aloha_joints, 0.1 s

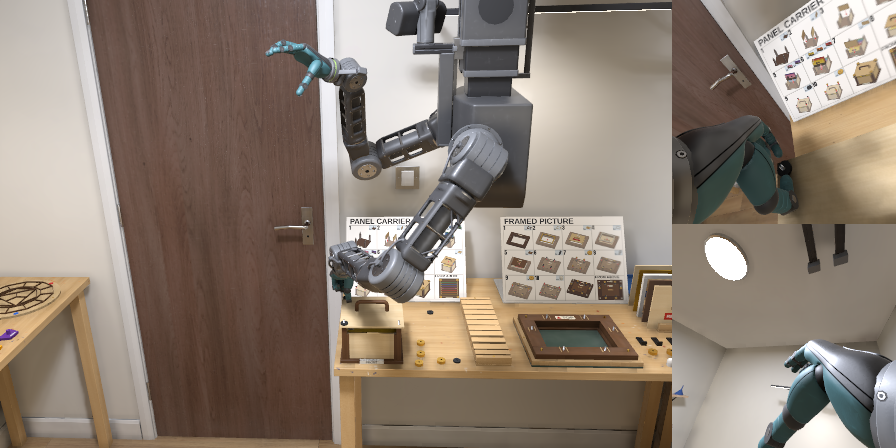R joints 61 7 -34 119 19 -56 50, 503 91 834, 53 77 -34, 48 6 88, 96, tips 15 -12 123, 21 106 124, 4 106 125, -13 107 122. L joints 36 25 -78 93 48 -43 -8, 385 -55 125, -4 -1 -100, -30 96 0, 17, tips 17 -25 107, 17 -69 108, 6 -44 72, -10 -40 64. Torso joints 654. Base. Camera 210 1599 992, 11 -93 -35, -99 -11 -3
[0.630, 0.441, -1.367, 1.628, 0.845, -0.757, -0.145, 0.18, 0.017, -0.025, 0.107, 0.017, -0.069, 0.108, 0.006, -0.044, 0.072, -0.010, -0.040, 0.064, 1.063, 0.122, -0.591, 2.079, 0.335, -0.982, 0.874, 1.00, 0.015, -0.012, 0.123, 0.021, 0.106, 0.124, 0.004, 0.106, 0.125, -0.013, 0.107, 0.122, 0.654, 0.000, 0.000, 0.000]

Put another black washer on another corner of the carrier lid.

[0.634, 0.450, -1.363, 1.653, 0.841, -0.772, -0.133, 0.18, 0.016, -0.025, 0.107, 0.017, -0.070, 0.108, 0.006, -0.044, 0.073, -0.010, -0.041, 0.066, 1.062, 0.122, -0.591, 2.079, 0.334, -0.982, 0.875, 1.00, 0.015, -0.012, 0.123, 0.021, 0.106, 0.124, 0.004, 0.106, 0.125, -0.013, 0.107, 0.122, 0.654, 0.000, 0.000, 0.000]
